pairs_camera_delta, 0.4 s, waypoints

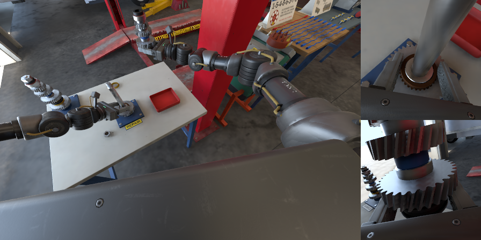R -177 -370 596, -94 -30 16, 34 -81 47, 63. L -316 -79 663, 42 -36 84, 87 43 -25, 53. Base. Camera 612, 0 -50 -87

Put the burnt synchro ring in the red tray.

R: position x=+1 y=-2 z=-7 rotation rx=+0.3 ry=-0.2 rz=-0.4 grip=-10 | L: position x=+1 y=-23 z=-43 rotation rx=+0.4 ry=-0.2 rz=+0.1 grip=-10 | base forward=+0 left=+0 turn_left=+0.0
